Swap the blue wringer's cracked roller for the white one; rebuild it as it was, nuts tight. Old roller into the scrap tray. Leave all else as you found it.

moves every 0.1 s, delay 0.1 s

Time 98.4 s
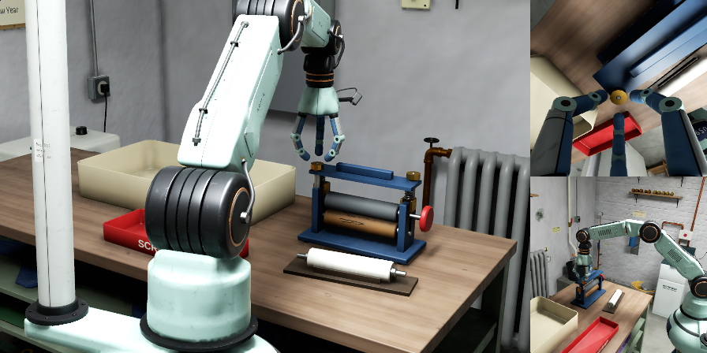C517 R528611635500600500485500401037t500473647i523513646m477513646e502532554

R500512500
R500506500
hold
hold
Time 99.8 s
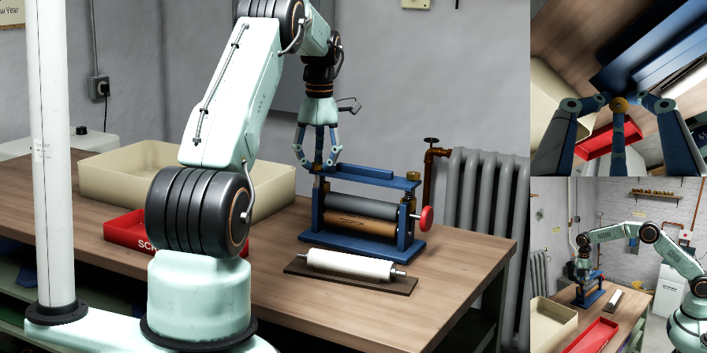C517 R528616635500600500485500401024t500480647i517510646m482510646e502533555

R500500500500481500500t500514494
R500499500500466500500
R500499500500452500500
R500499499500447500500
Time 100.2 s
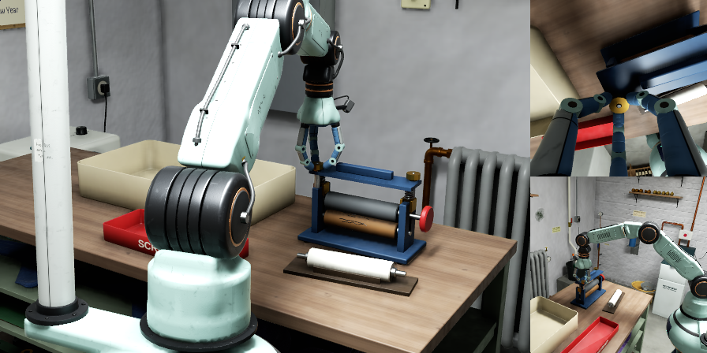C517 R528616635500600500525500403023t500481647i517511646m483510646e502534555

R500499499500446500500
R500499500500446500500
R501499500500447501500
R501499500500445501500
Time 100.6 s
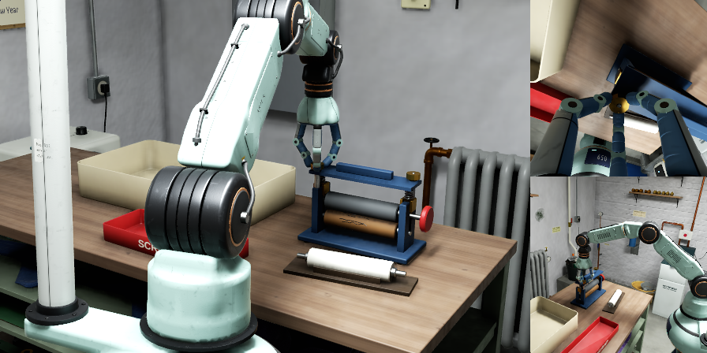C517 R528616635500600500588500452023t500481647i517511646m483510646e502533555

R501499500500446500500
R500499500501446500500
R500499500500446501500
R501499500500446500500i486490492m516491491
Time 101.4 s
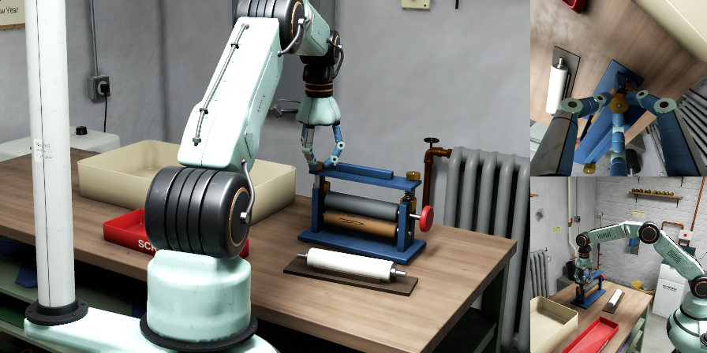C517 R528616635500600500531500595023t500481647i517510646m483510646e502533555

R500499500500446500500
R500500500500445500500
R500499500500445500500
R500499500500446500500
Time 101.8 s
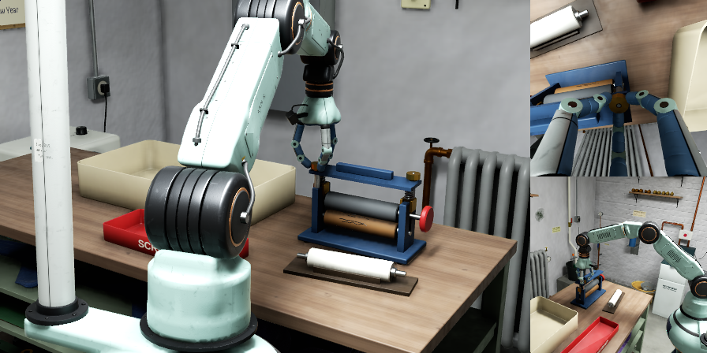C517 R528616635500600500450500587023t500481647i517510646m483510646e502533555

R500499500500446501500
R500499500500446501500
R500499500500445500500
R500499500500446500500
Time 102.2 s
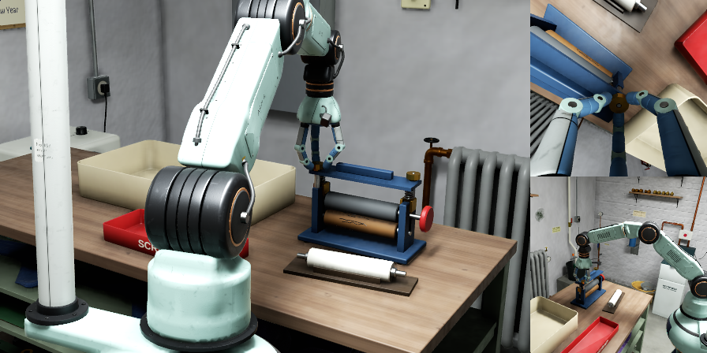C517 R528615635500600500405500532023t500481647i517510646m483510646e502534555

R500499500500446500500
R500499500500445501500
R500499500500446501500
R500499500501446500500
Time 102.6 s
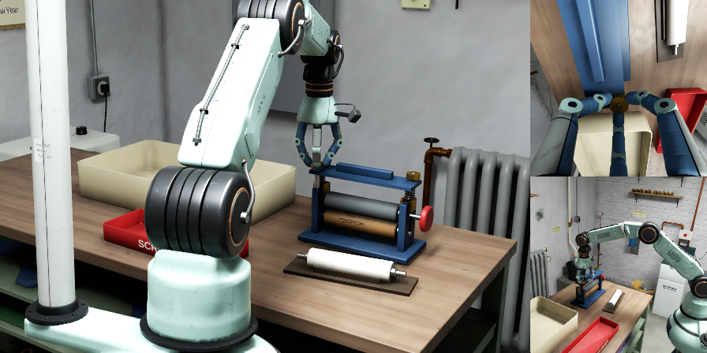C517 R528615635500600499412500452023t500481647i517510646m483510646e502534555

R500499500501450500500
R500499500500469500500
R500500500500489500500
hold
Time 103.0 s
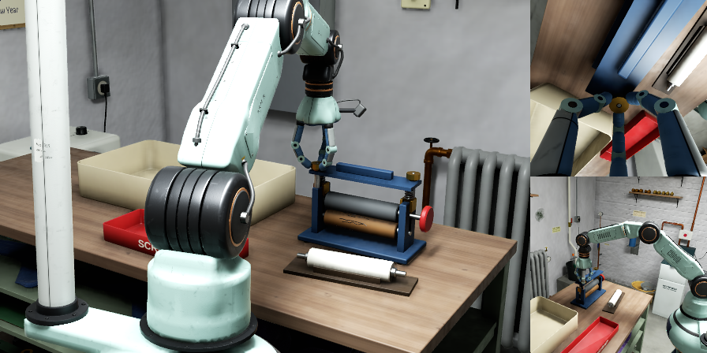C517 R528615635500600500453500412023t500481647i517510646m483510646e502533555

hold
R500499500499501500500t500510495i489492494m511493494
R500499500499503500500t500503498i496497498m504497498
R500500500500508500500t500499500i501501500m499500500
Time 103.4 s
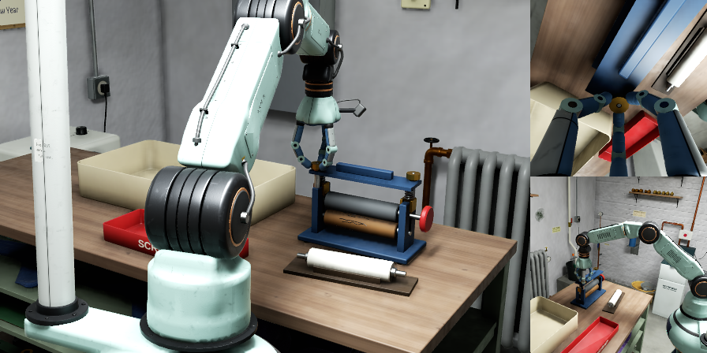C517 R528615635500600500453500412024t500481647i518510646m483510646e502533555

R500499500500516500500t500497500i502502500m497501500
R500499500500532500500t500495500i504503500m495502500
R500500500500547500500
R500500500500553500500t500496500m498501500
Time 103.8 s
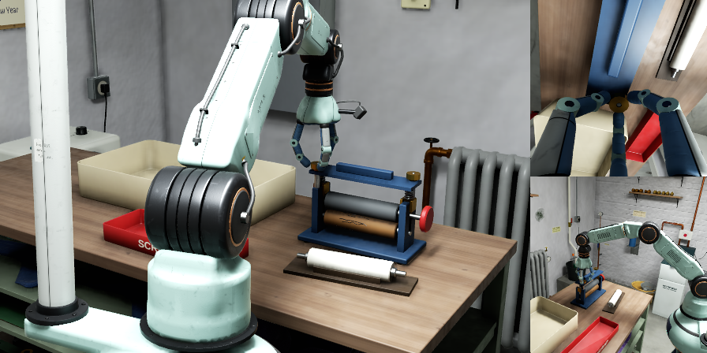C517 R528615635500600500423500436031t500477647i521512646m480512646e502533555

R500500500500554500500t500498500i501500500
R500500500500554499500
R500500500500553499500
R500500500500554500500
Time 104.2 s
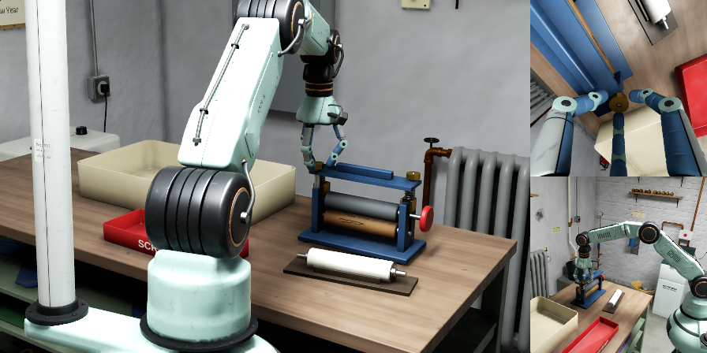C517 R528615635500600500401500512035t500474647i522513646m478512646e502533555

R500500500500555500500m499500500
R500501500500555500500
R500500500500554500500
R500500499500554500500
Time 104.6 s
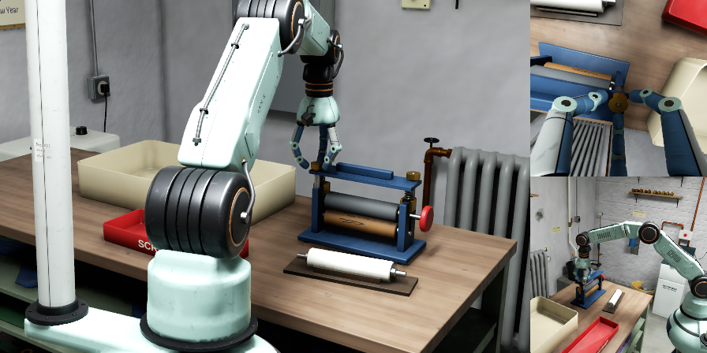C517 R528615635500600500442500582036t500474647i523513646m478512646e502533555

R500500500500555500500
R500500500500553500500
R500500500500553500500
R500500500500554500500
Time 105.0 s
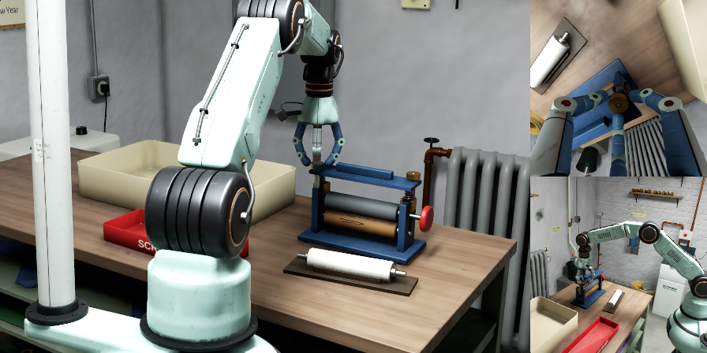C517 R528615635500600500521500598036t500474647i523513646m477512646e502533555

R500500500500554500500
R500500500500555500500
R500500499500555500500m499500501
R500500500500554500500
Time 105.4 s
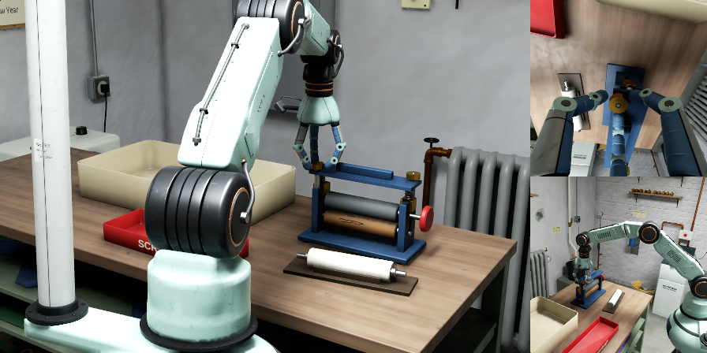C517 R528615635500600500586500550036t500474647i523513646m478512646e502533555

R500500500500554500500
R500500500500554500500
R500500500500554499500
R500500500500555499500
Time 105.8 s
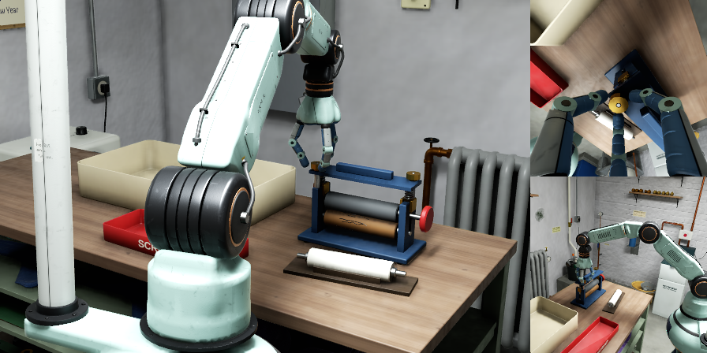C517 R528615635500600500596500471036t500474647i523513646m477513647e502533555

R500500500500555500500
R500500500500554500500
R500500500500555500500
R500500500500554500500
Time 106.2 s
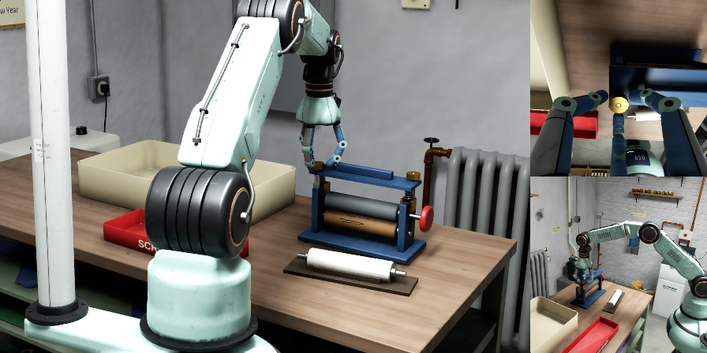C517 R528615635500600500543500410036t500474647i522513646m477513647e502533555

R500500500500551500500
R500500500500532500500
R500500500500511500500
hold
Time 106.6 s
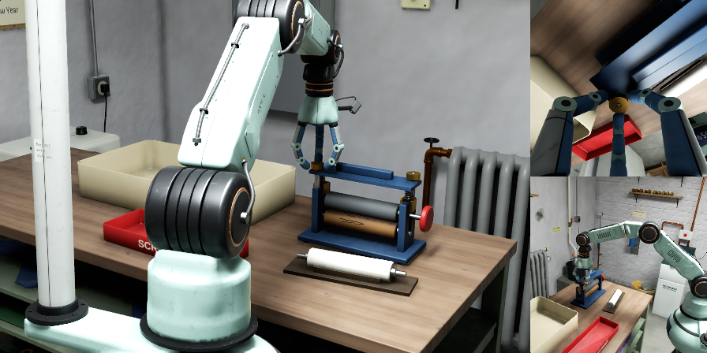C517 R528615635500600500485500401035t500474647i522512646m477513647e502533555

hold
Rt500505500i496498501m505497500
hold
Rt500505500i496498500m505497500
Rt500505500i494497500m505497500
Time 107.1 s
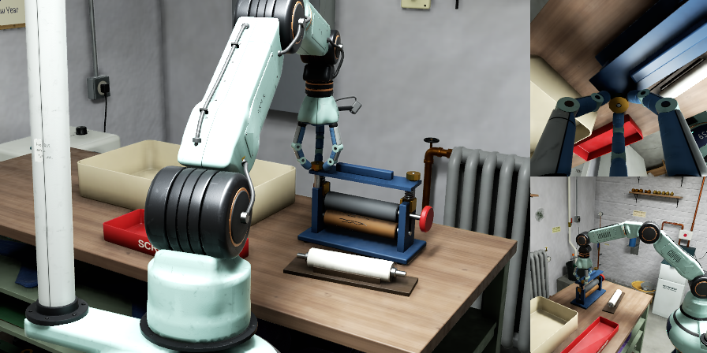C517 R528615635500600500485500401028t500478647i519511647m481511647e502533555

Rt500505500m501500499
Rt500503498i495497497m506497497
Rt500508496i489494494m512493494
Rt500509495i488493493m514492493
R500500500500499500500
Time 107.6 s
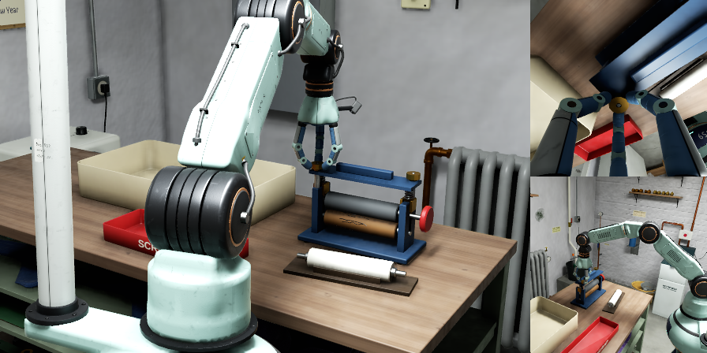C517 R528615635500600500485500401025t500480646i518510647m482510647e502533555

R500500500500491500500m512493494
R500499500500481500500
R500499500500466500500
R500500500500453500500
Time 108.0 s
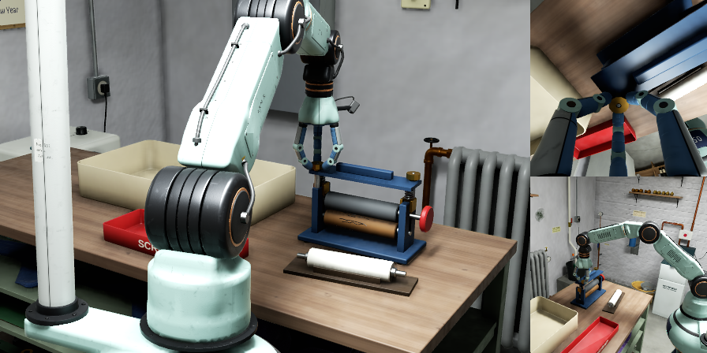C517 R528615635500600500499500400024t500480646i517510647m482509647e502533555

R500499500500448500500m514493493
R500499500500446500500t500510496i487491493m515493493
R500500500500446500500t500512495i485490492m517492492
R500499500500445500500i484490491m518491491
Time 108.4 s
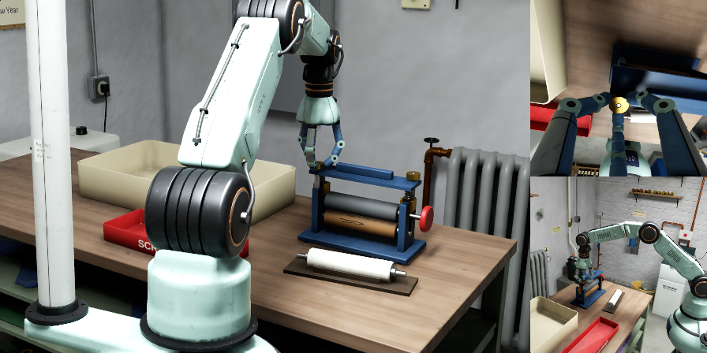C517 R528615635500600500569500427024t500480646i517510647m482509647e502533555

R500499500500446501500
R500500500500446501500
R500500500500445500500
R500499500500446500500
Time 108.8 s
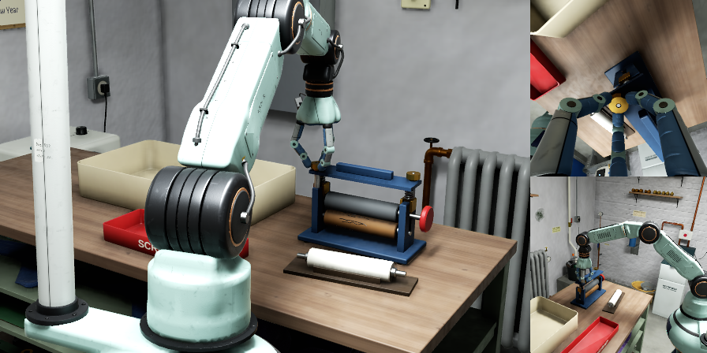C517 R528615635500600500600500502023t500480646i517510646m483509647e502533555

R500499500500446501500
R500499500500446501500
R500499500500445500500
R500499500500445500500
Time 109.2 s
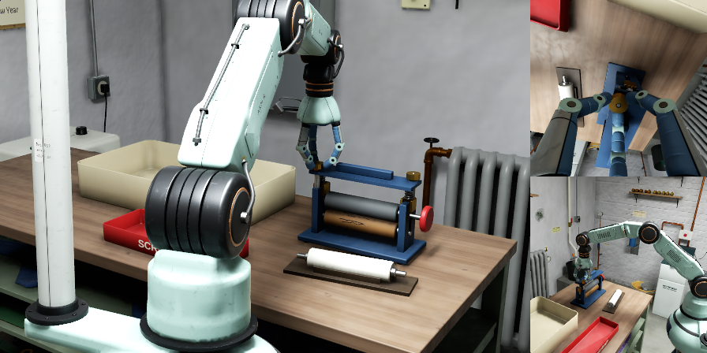C517 R528615635500600500566500575023t500480646i517510646m483509647e502533555

R500499500500445500500
R500500500500446500500
R500500500500446501500
R500499500500446501500
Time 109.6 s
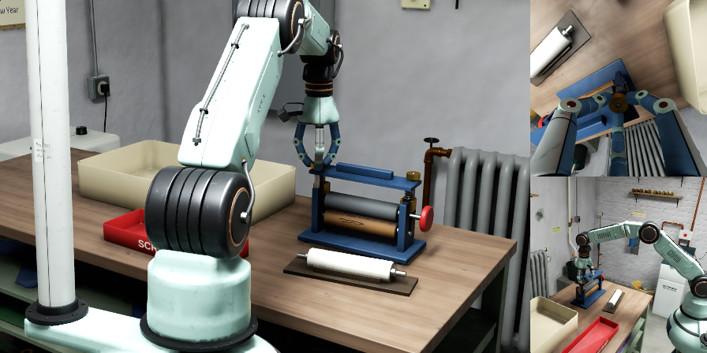C517 R528615635500600500480500598023t500480646i517510646m483509647e502533555

R500499500500445500500
R500499500500446500500
R500499500500446500500
R500500500500447500500t500513494i485490491m517492491
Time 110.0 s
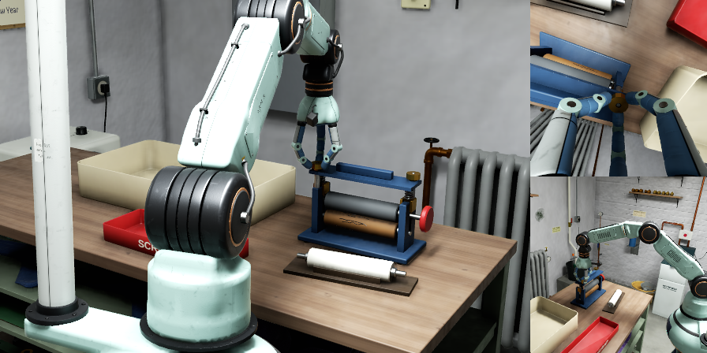C517 R528615635500600500419500559023t500480646i517510646m483509647e502533555

R500499500500446500500
R500499500500445501500
R500500500500445501500
R500499500500445500500
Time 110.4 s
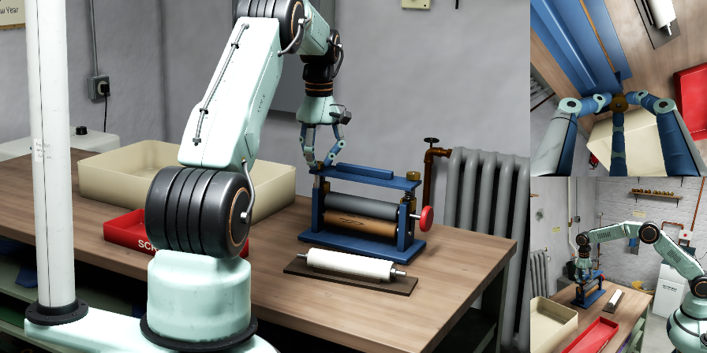C517 R528615635500600500402500482023t500480646i517509646m483509646e502533555

R500499500500446500500
R500499500500449500500
R500499500500468500500
R500500500500489500500
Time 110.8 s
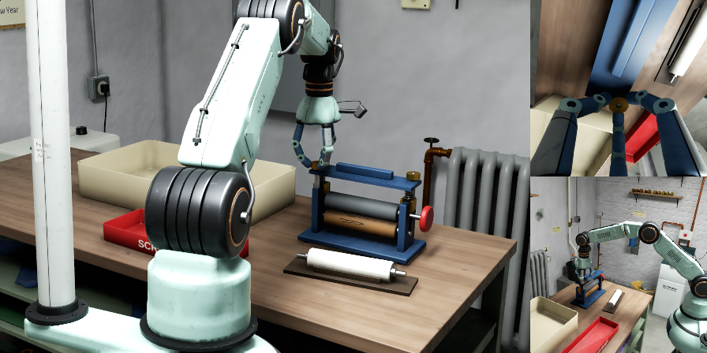C517 R528615635500600500445500416023t500481646i517510646m483509647e502533555

Rt500510495i487491493m515493493
R500499500500500500500t500508496i490492494m512495494
Rt500506497i492494496m509496496
Rt500502499i497498499m503498499
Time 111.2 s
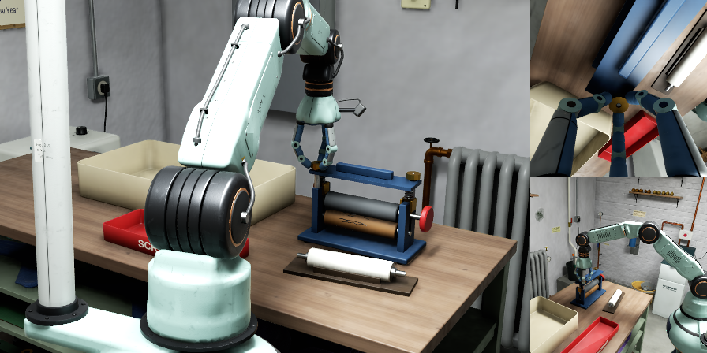C517 R528615635500600500454500411023t500480646i517509646m483510647e502533555

R500500500500502500500t500499500i500501500m499500500
R500500500500508500500t500497500i502502500m497501500
R500500500500517500500t500496500i504502500m496502500
R500500500500533500500
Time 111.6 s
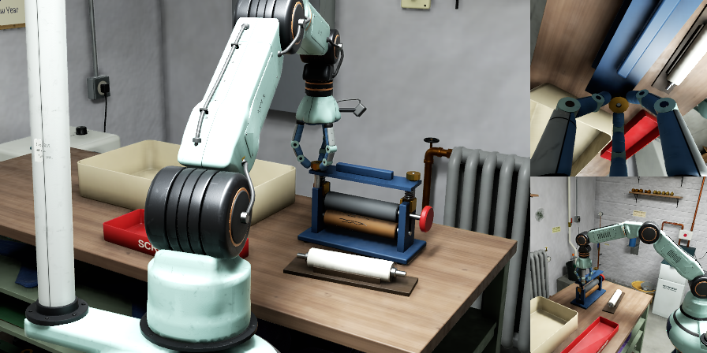C517 R528615635500600500449500414027t500478646i519510647m481511647e502533555

R500500500500547500500i502502500m497502500
R500500500500553499500t500499500
R500500500500555499500
R500500500500554500500
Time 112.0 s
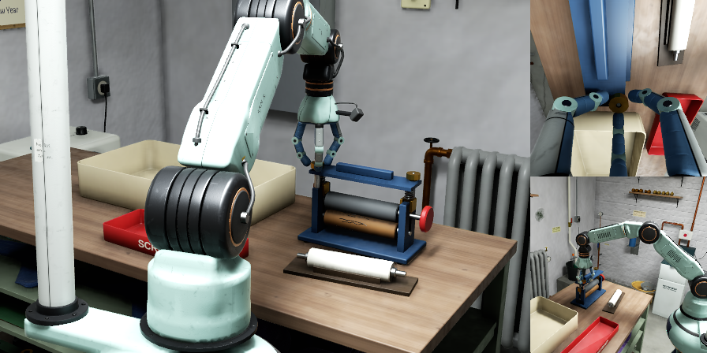C517 R528615635500600500408500462034t500475646i522512647m478512647e502533555

R500500500500554500500
R500500500500554500500
R500500500500554500500
R500500499500554500500
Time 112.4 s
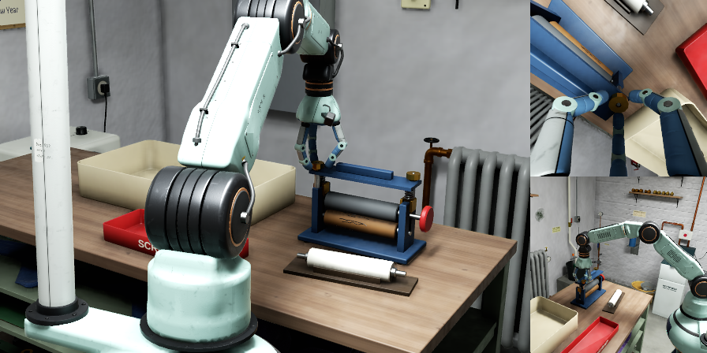C517 R528615635500600500414500551035t500475646i522513647m477513647e502533555

R500500500500555500500
R500500500500554500500
R500500500499554500500
R500500500500554500500
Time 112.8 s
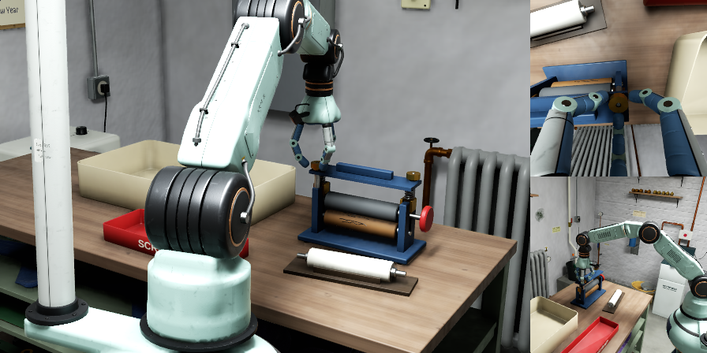C517 R528615635500600500480500598035t500475646i522513647m477513647e502533555

R500500500500554500500
R500500500500554500500
R500500500500555500500
R500500500500554499500
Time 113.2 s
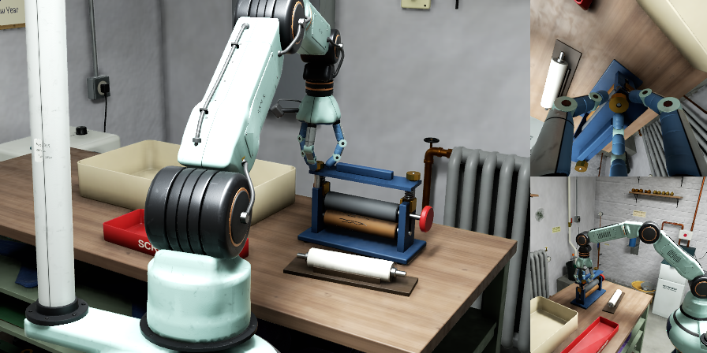C517 R528615635500600500550500586035t500475646i522513647m477513647e502533555

R500500500500554499500
R500500500500554500500
R500500500500555500500
R500500500500554500500
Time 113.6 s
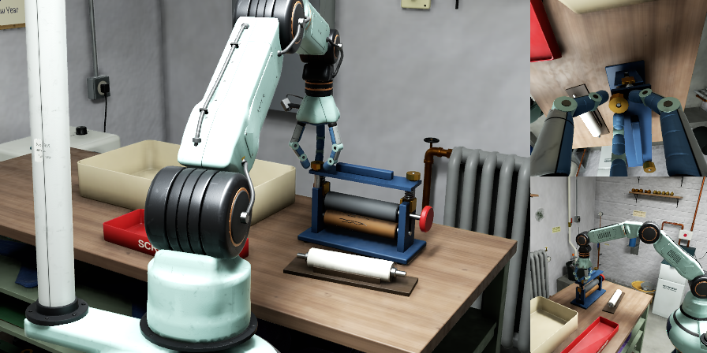C517 R528615635500600500598500522035t500475646i522513647m478513647e502533555

R500500500500555500500
R500500500500554499500
R500500500500554499500
R500500500500554500500
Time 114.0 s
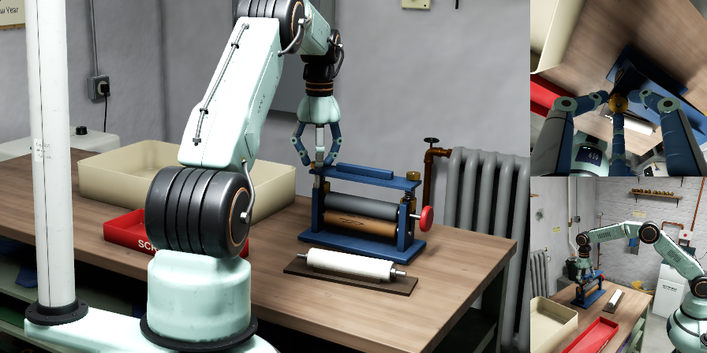C517 R528615635500600500582500443035t500475646i522513647m478513647e502533555

R500500500500554500500
R500500500500555499500
R500500500500550499500t500499500
R500500499500531500500
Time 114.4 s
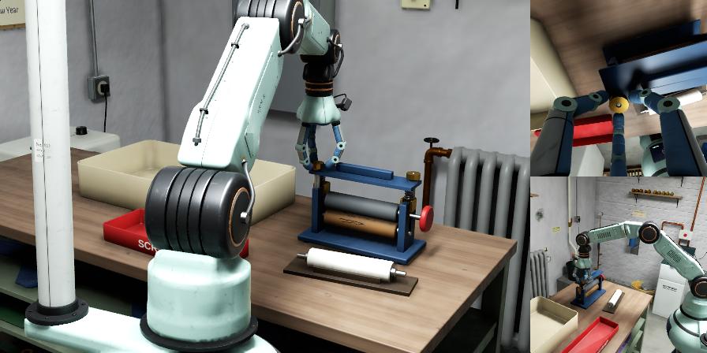C517 R528615635500600500513500401035t500475646i522513647m478513647e502533555

R500500499500510500500
R500500500
hold
Rt500504500i495497500m505497500
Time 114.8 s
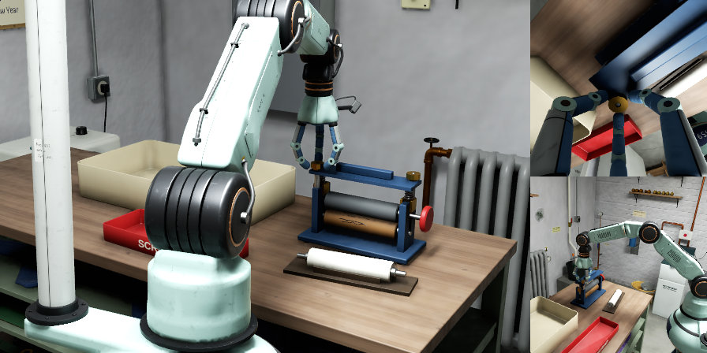C517 R528615635500600500485500401035t500474646i522513647m478513647e502533555

hold
hold
Rt500504501m505497500
Rt500501500i496498499m503498499
Rt500506497i490494495m509495495
